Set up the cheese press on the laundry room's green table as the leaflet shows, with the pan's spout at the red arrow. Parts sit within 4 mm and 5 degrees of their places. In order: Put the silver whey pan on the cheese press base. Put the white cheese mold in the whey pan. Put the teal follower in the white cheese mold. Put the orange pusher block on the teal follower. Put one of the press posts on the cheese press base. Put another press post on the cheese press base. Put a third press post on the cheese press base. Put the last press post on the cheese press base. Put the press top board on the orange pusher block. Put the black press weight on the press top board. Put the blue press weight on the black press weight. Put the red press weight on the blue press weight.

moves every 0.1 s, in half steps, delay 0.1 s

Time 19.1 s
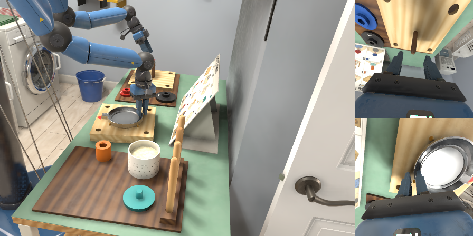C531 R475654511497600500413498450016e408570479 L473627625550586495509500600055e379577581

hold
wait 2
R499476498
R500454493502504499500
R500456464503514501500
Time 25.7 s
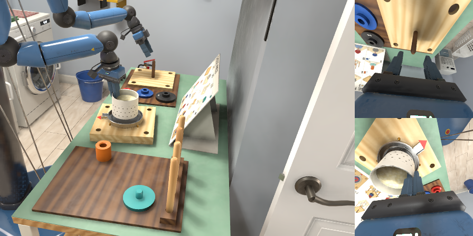C531 R449634508507599515410500543005e373579462 L473627625550586495509500600055e379577581

R501524497
R499518498
R500508500
hold
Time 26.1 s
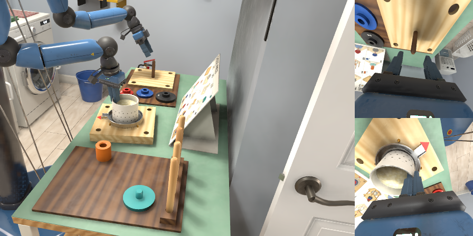C531 R449640508508599515410501543005e373579462 L473627625550586495509500600055e379577581

hold
R500500500500500500513
hold
hold
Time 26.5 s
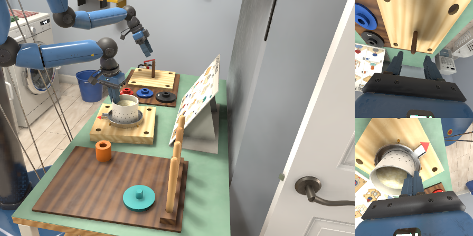C531 R449640508508599515410501543005e373579462 L473627625550586495509500600055e379577581

hold
hold
hold
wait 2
R498476501
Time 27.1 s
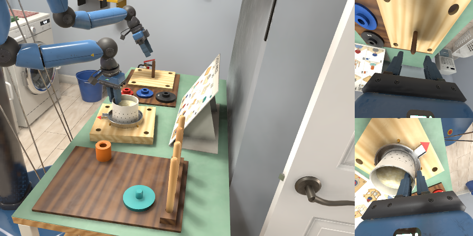C531 R449640508508599515410501543018e373579462 L473627625550586495509500600055e379577581

R499452496500502500500
R509446473500508500500
R519454449502516499532
R527478428501524497500
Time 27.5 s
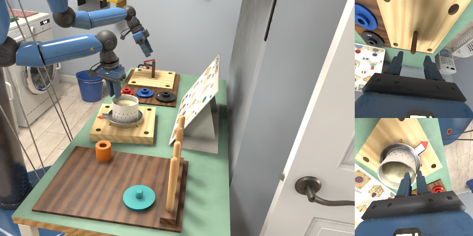C531 R450632505509599515411501545018e373579462 L473627625550586495509500600055e379577581

R532504410501530497500
R535514403501532497500
R537514402501532497500
R538514404501532497500
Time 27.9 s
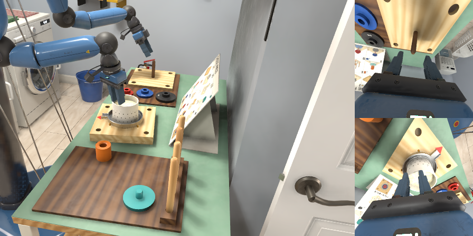C531 R456630487513598514422502563033e371579461 L473627625550586495510500600055e379577581

R538516404501532497500
R537516402501532497500
R537516402499532498500
R537514402499532498500
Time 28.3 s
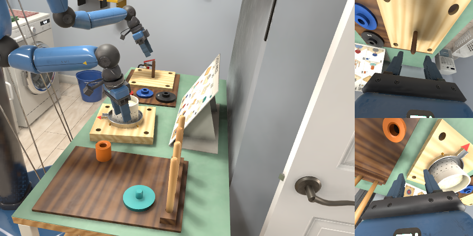C531 R463633468518598512437502578050e374579461 L473627625550586495509500600055e379577581

R535516403501532497500
R537516402501534497500
R537514402501534497500
R538514404501532497500
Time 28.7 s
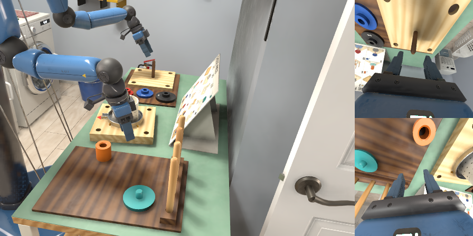C531 R472637443522597507462502592050e382579459 L473627625550586495510500600055e379577581

R535516403501532497500
R535514403501532497500
R535514403499532498500
R534514406499530498500
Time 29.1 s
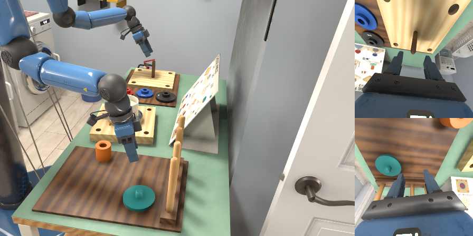C531 R479640425524597504482501598050e393576452 L473627625550586495510500600055e379577581

R531514413501528497500
R524514434501522497500
R515514457500514500500
R506508480500508500500
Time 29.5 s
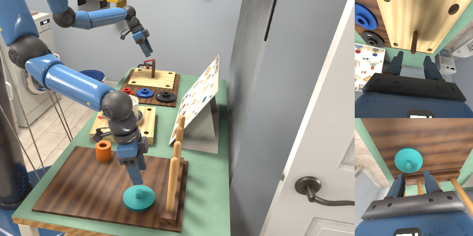C531 R487644403526596498506500600050e403572443 L473627625550586495510500600055e379577581

hold
hold
R501500502
hold
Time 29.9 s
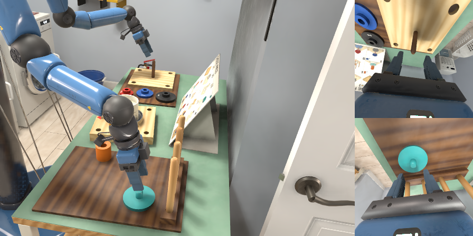C531 R487645401526596498510500600050e405571442 L473627625550586495509500600055e379577581

hold
R498518501500500500486
R498536501
R500546500
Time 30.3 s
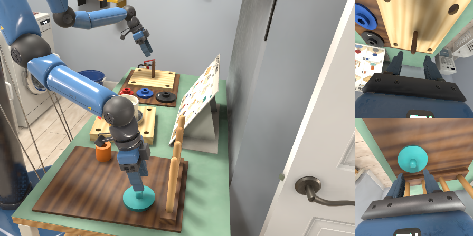C531 R488647401526597498510500600050e405570442 L473627625550586495509500600055e379577581

R500550500
R500542500
R500530500
R499514498
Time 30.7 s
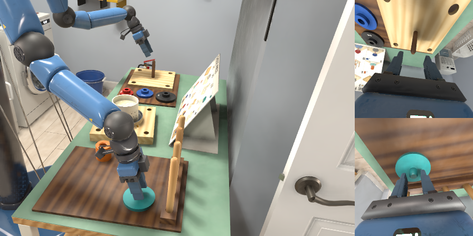C531 R487657401526597498510500600036e409568439 L473627625550586495509500600055e379577581

hold
hold
hold
R500500500500500500464
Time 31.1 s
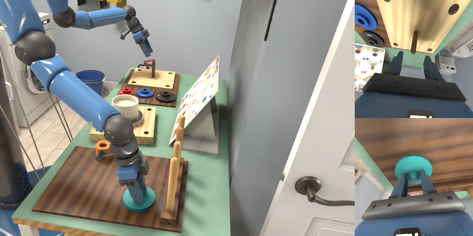C531 R487659401526596498510500600036e410567439 L473627625550586495509500600055e379577581

hold
hold
hold
hold
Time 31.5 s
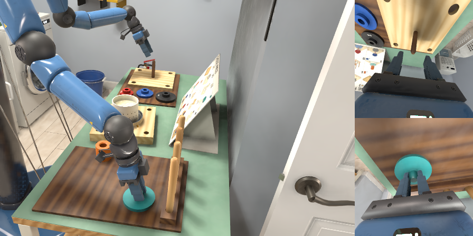C531 R487659401526596498510500600022e410567439 L473627625550586495509500600055e379577581

hold
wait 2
R498472501
R498444508500498500500
R490438540500494500500
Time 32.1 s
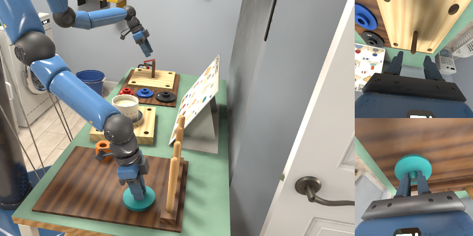C531 R487657401526596498510500600021e409568440 L473627625550586495509500600055e379577581

R480444572500490500500
R473454594500486500500
R474462603500484500500
R473468606500484500500
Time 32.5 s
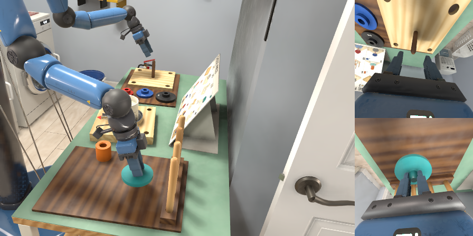C531 R484645414526596499503500600021e397575449 L473627625550586495509500600055e379577581

R472468604500484500500
R474468603503484501500
R472468604503484501500
R472468604500484500500
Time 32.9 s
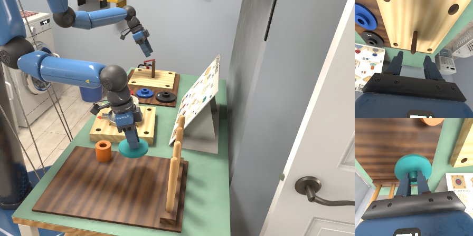C531 R478637437526596502491501600021e385578458 L473627625550586495509500600055e379577581

R473468606500484500500
R473468606502484499500
R472468604503484501500
R472470604501484502500
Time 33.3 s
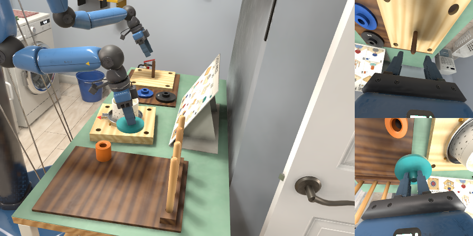C531 R473631457526596504481501598021e377579461 L473627625550586495509500600055e379577581

R474468603500484500500
R472468604502484499500
R473470606503484501500
R474486603503486501500
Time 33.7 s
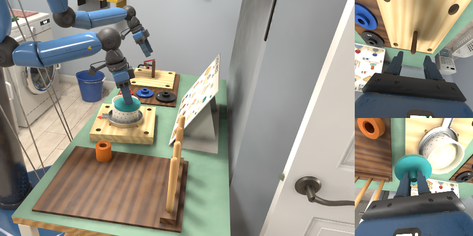C531 R467624480525596507469501595021e374579462 L473627625550586495509500600055e379577581

R476504592500486500500
R485526562500490500500
R494538530
R498526508503498501500
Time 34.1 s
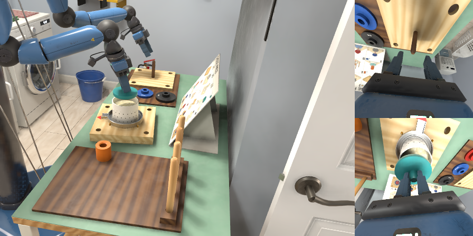C531 R461622500525596510459501591021e375579463 L473627625550586495509500600055e379577581

hold
hold
R498500501
R498502501
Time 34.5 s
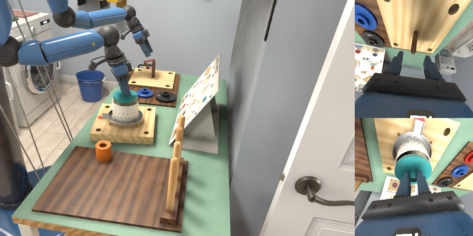C531 R461627502524596511458500591021e374579463 L473627625550586495510500600055e379577581

R500514500
R500526500
R500528500
R500526500
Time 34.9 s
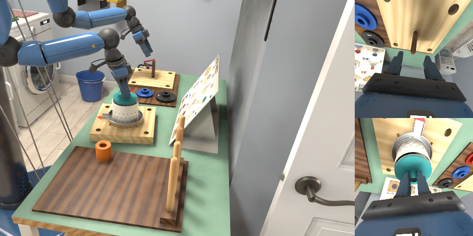C531 R461629502524596511458500591021e374579463 L473627625550586495509500600055e379577581

R500524500
R500520500
R500512500
hold
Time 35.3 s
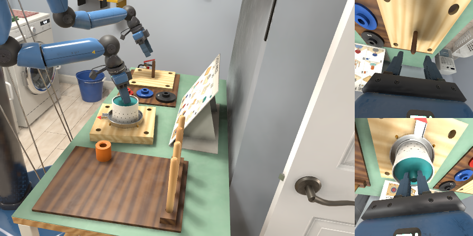C531 R461635502524596511458500591021e374579463 L473627625550586495509500600055e379577581

hold
R500502500500500500512
hold
hold
hold
